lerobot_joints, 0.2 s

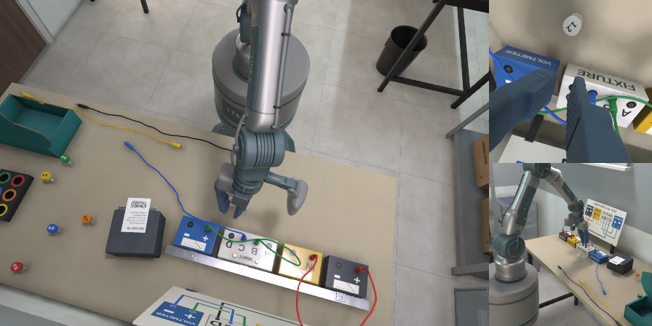R joints -23 22 115 -17 32 27, 531 173 118, 26 -6 -97, -15 98 -10, 17. Torso joints 114. Base. Camera 712 258 830, -39 -16 -91, -45 89 4
{"j1.pos": -23.1, "j2.pos": 21.6, "j3.pos": 114.7, "j4.pos": -16.6, "j5.pos": 32.2, "j6.pos": 26.9, "grip.pos": 19, "t1.pos": 113.6, "forward.pos": 0.0, "left.pos": 0.0, "turn_left.pos": 0.0}

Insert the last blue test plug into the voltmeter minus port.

{"j1.pos": -19.8, "j2.pos": 22.4, "j3.pos": 113.1, "j4.pos": -15.3, "j5.pos": 39.8, "j6.pos": 15.5, "grip.pos": 43, "t1.pos": 113.6, "forward.pos": 0.0, "left.pos": 0.1, "turn_left.pos": 0.0}
